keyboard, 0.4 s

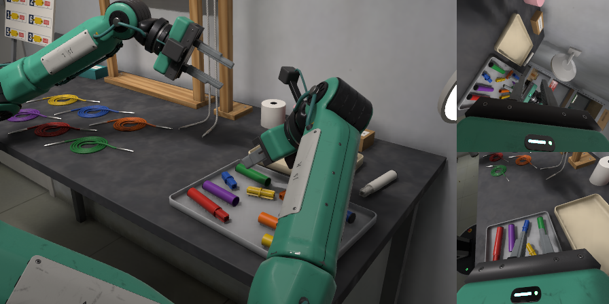R 49 365 703, -51 66 56, 74 0 67, 28. L -14 246 827, 86 46 -22, 48 -87 7, 34. Camera 435, 0 45 89, 100 1 0

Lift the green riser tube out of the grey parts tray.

R> d8 f14 w15 i2 j1 L> a1
